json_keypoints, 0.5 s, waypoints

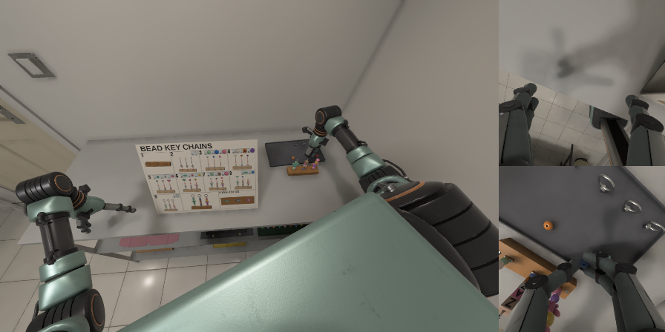R 462 -538 844, 0 0 -100, 32 -95 0, 3, tips 0 -11 145, 12 10 147, -12 9 147. L 522 340 876, 0 0 -100, 0 -100 0, 126, tips 0 75 145, 12 -74 147, -12 -74 147. Base. Camera 119 -33 1486, 52 -26 -81, -44 -90 0
{"right": {"points": [461.7, -538.1, 963.9, 457.9, -527.1, 843.9, 465.2, -549.0, 843.9], "thumb": [0.0, -10.6, 145.5], "index": [11.5, 9.9, 146.8], "middle": [-11.5, 9.2, 146.6]}, "left": {"points": [522.6, 339.4, 996.0, 522.4, 266.5, 875.9, 522.4, 412.6, 876.1], "thumb": [0.0, 75.1, 145.4], "index": [11.5, -74.1, 146.5], "middle": [-11.5, -74.1, 146.5]}, "base": [0.0, 0.0, 0.000]}

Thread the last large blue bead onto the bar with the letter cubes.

{"right": {"points": [432.5, -496.6, 1043.9, 426.5, -488.3, 923.9, 438.5, -504.4, 923.9], "thumb": [0.0, -7.9, 144.4], "index": [11.5, 7.6, 145.9], "middle": [-11.5, 6.2, 145.6]}, "left": {"points": [522.4, 339.7, 996.1, 522.1, 266.8, 876.0, 522.1, 412.9, 876.2]}, "base": [-0.1, 0.0, 0.000]}
